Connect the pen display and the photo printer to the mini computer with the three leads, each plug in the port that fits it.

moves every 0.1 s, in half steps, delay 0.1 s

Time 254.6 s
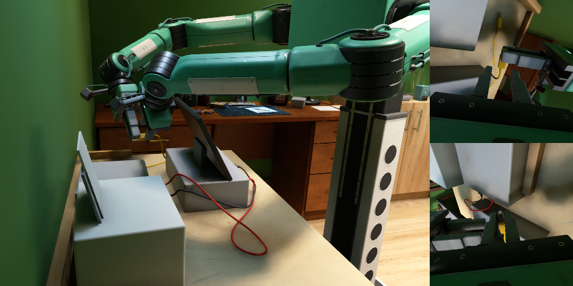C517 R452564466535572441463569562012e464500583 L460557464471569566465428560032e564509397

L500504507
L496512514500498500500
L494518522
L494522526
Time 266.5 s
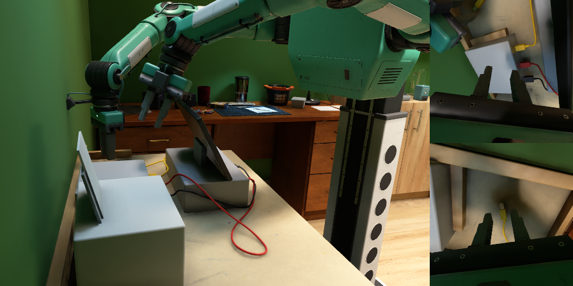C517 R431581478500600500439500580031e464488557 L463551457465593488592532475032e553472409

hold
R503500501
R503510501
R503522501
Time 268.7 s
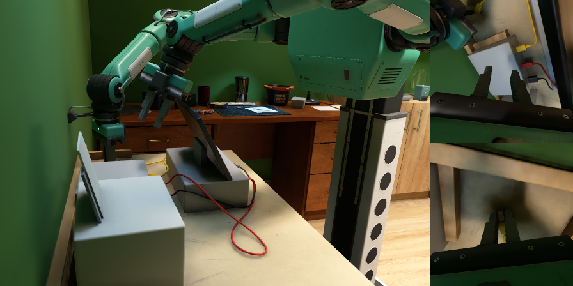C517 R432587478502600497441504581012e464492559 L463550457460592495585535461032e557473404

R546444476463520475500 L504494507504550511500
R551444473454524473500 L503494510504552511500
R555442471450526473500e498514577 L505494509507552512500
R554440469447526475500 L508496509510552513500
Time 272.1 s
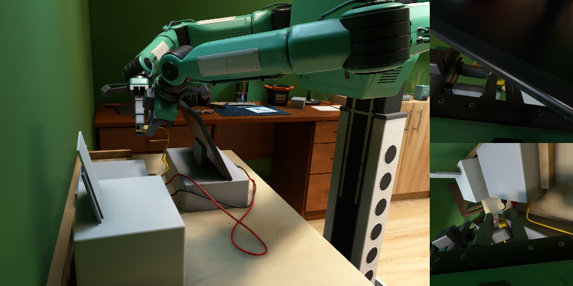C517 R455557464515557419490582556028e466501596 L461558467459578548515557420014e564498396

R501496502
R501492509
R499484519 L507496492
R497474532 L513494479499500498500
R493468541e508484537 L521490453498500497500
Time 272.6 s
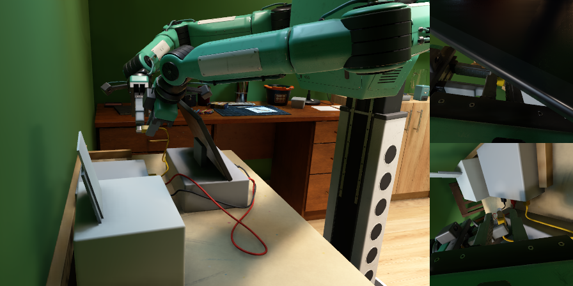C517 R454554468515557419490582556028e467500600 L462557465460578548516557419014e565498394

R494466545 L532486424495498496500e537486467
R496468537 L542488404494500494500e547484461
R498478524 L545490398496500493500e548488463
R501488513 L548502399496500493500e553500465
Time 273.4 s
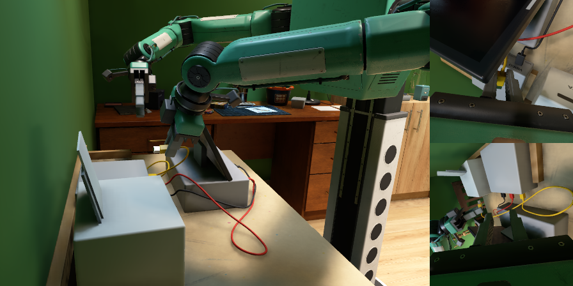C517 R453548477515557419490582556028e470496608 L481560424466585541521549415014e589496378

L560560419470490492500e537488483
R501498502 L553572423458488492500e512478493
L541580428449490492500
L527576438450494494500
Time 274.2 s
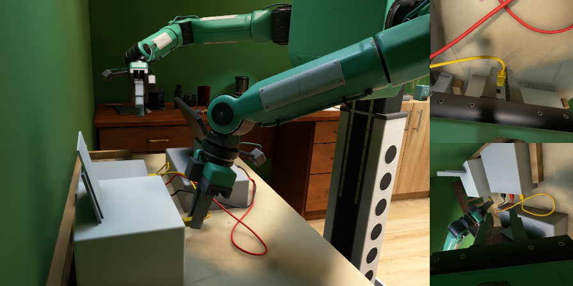C517 R453548477515557419490582556028e470496608 L493586399471595491532500405014e589493378

L500498500
hold
hold
hold
R503500482506508499472 L498498501
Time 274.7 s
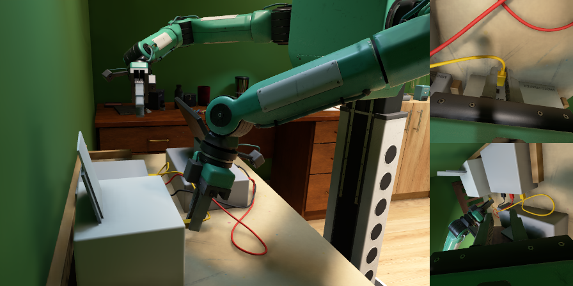C517 R453548477515557419490582556028e470496608 L493586399471595490532500405014e589493378

R506504462514520496500 L493498500
R511508443521528497500 L492500498
R512510433526534497500e475400389 L495500499
R512510429527538494500e484392368 L497498499503500501500
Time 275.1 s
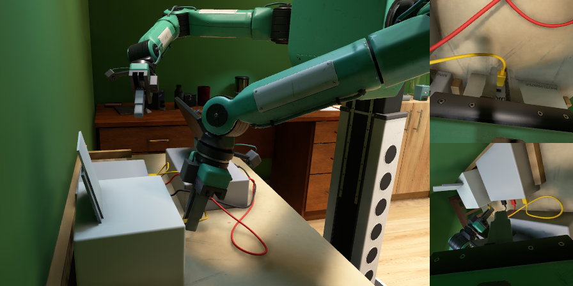C517 R454550465503568427504573568000e465482593 L490586399471595490532500405014e588494379

R512508424529544490500e493424361 L500498500
R514510420530548487500
R514512413529552483500 L501498502
R517514409529554479500
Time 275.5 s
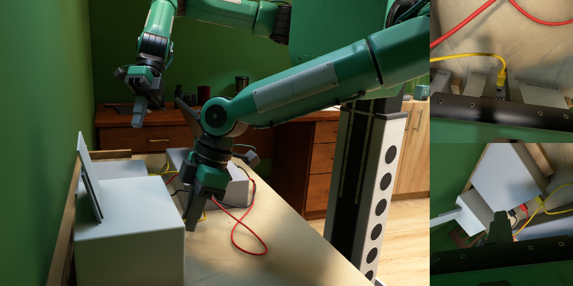C517 R456553447488583445535555576000e465469563 L490586399471595492532501405014e588494379

R521512405526556473500
R524512401524558470500e543516350
R525512403519558468500e549532361
R526508402515558466500
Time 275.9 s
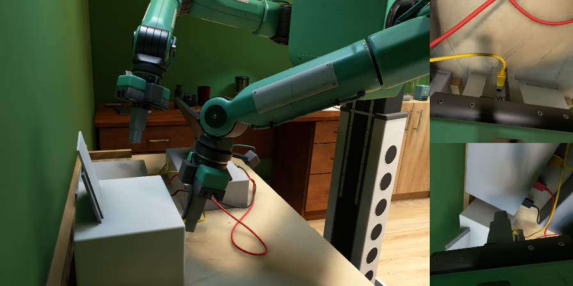C517 R460556425489594467575530559000e473472531 L490586399471595492532501405014e588494379

R525508407510556464500
R524510410506554466500
R520516426503544473500
R515522445501532481500
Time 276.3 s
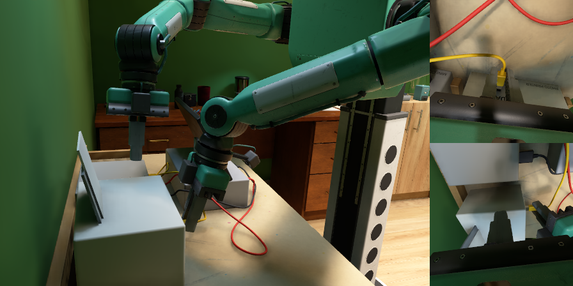C517 R465559405502597475596504527000e487485508 L490586399471595492532502405014e588494379

R506526474499518491500
R502526496498506497500
R499520505
R500510504
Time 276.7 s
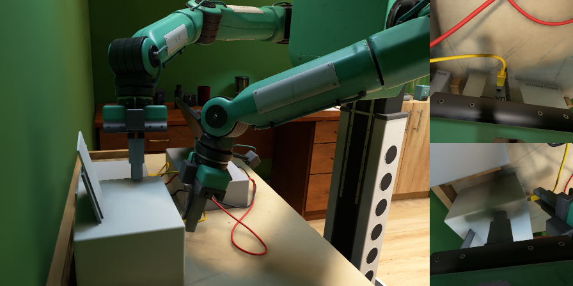C517 R466564402505597474598499519000e492491503 L490586399471595492532501405014e588494379

R500510504
hold
hold
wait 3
L497498502
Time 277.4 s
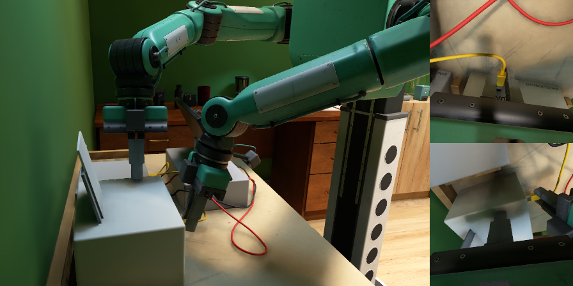C517 R466564402505596474598500519000e492491503 L490586399471595492532501405014e587494379

hold
hold
hold
L499500503497500499500
L497500502
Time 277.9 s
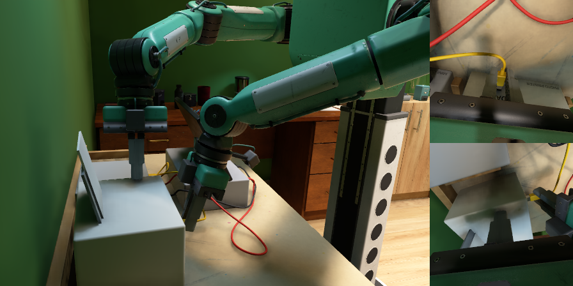C517 R466564402505596474598500519000e492491503 L490586399471595491532501405014e587494379

L493498500
L490498499
R500512504 L489498497
L489498497
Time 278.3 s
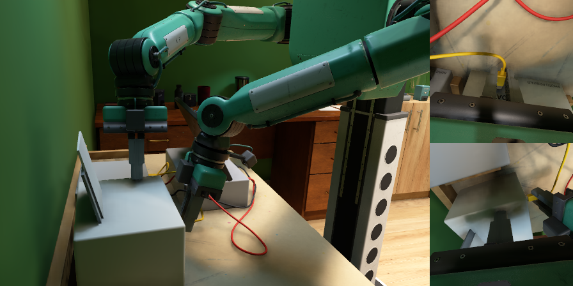C517 R466564402505596474598500519000e492491503 L488586398471595491532500405014e585494380

L490498499
hold
hold
hold
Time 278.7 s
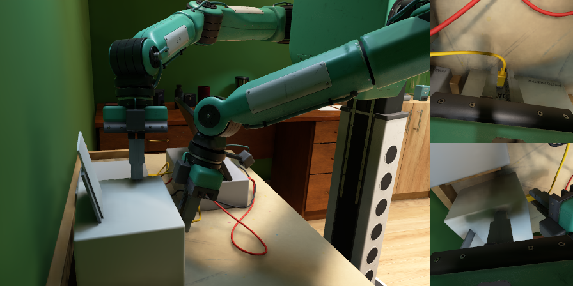C517 R466564402505596474598500519000e492491503 L487586398471595491532500405014e585494380

L493498500
L487498498
L484498496
L479498496
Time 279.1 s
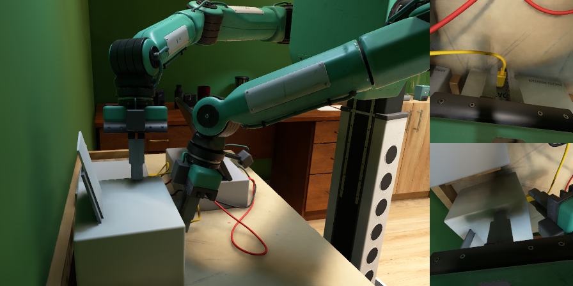C517 R466564402505596474598500519000e492491502 L487586398472596491532500405014e584495381

L475498493
L475500493
L481500495
hold
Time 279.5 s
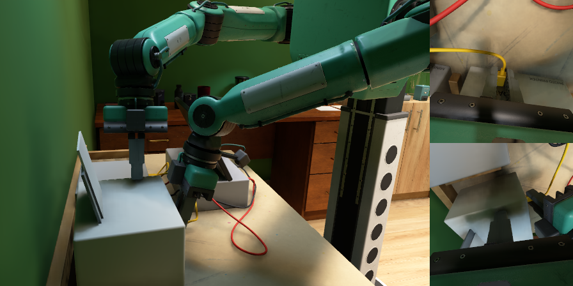C517 R466564402504596474598501519000e492492502 L486586398473596491532500405014e583495382

hold
R500512504502500499500 L492500498
L501500502
R500512504 L502500503
hold
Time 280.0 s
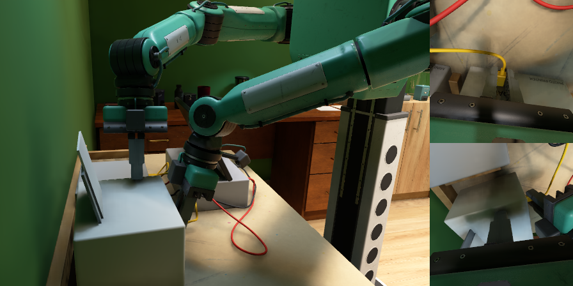C517 R466564402505597474598500518000e492491502 L486586398471595491532500405014e584495381

hold
hold
R498510504 L499498503500502500513
R498504504
R498494504
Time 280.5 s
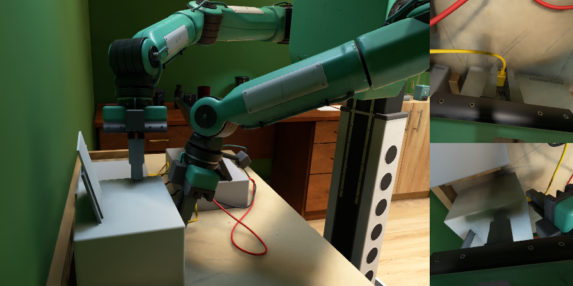C517 R466564402505597475598499518000e492491502 L486586398471595491531500405027e584495381

R499474505 L502488503
R500450504 L506472506
R503430505 L508446507
R503424505500500500540 L507426505
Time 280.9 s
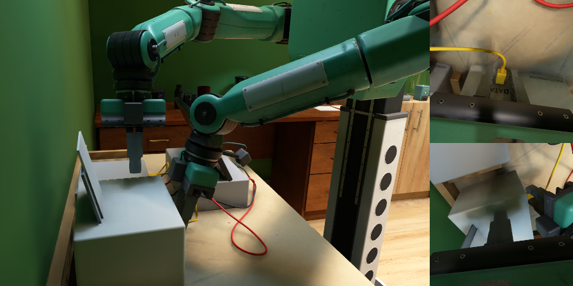C517 R466557401505597475598500518000e491486504 L486582398471595491531500405027e586492380

R501422506500500500540 L505412501
R502426503500500500540 L502412503500500500518e510452497
R502442503500500500524 L499430503e504460500
R502464503 L501454502e497482502
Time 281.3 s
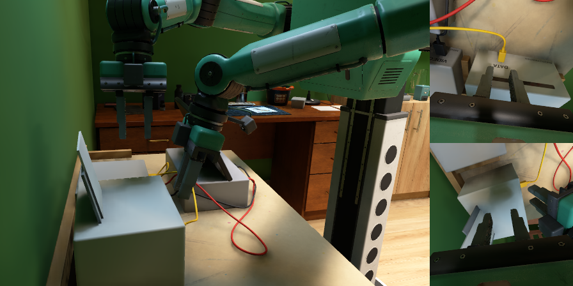C517 R466541401505597475598500518045e490478505 L487564398470595491531500405044e589482378

R500482504 L501476502
hold
L499498503
R500498504
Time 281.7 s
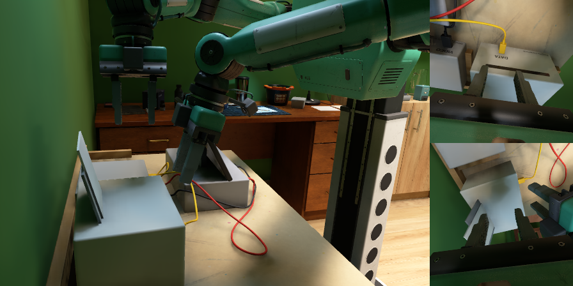C517 R466538401505597475598500518045e491476505 L487560398471595491531500405045e589481378

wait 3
R502498503
hold
R501498506
hold
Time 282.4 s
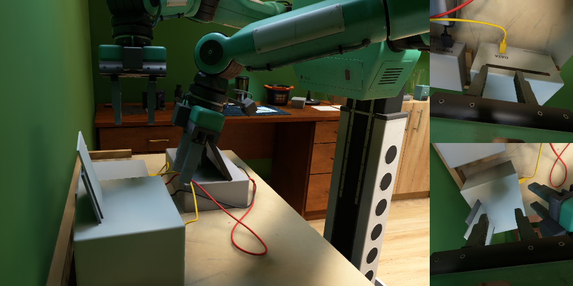C517 R466538401505597475598500518045e490476505 L487560398471595491531500405045e589481378

R501498506
R501498506
hold
hold
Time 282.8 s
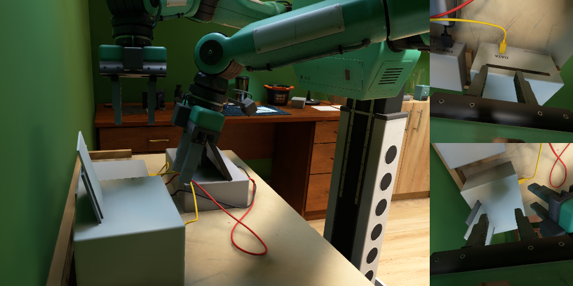C517 R466538402505597475598500518045e490476505 L487560398471595491531500405045e589481378

hold
hold
hold
hold
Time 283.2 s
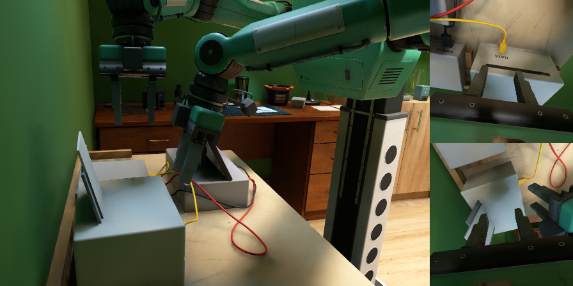C517 R466538402505597475598500518045e490476505 L487560398471595491531500405045e589481378

hold
hold
hold
hold
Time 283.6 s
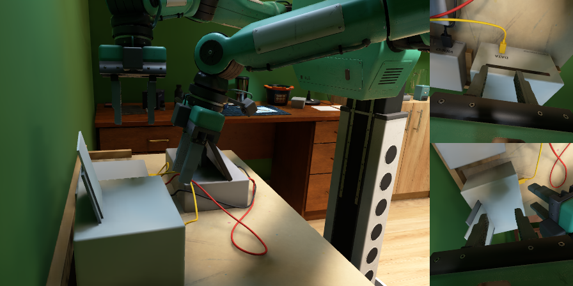C517 R466538402505597475598500518045e490476505 L487560398471595491531500405045e589481378

done
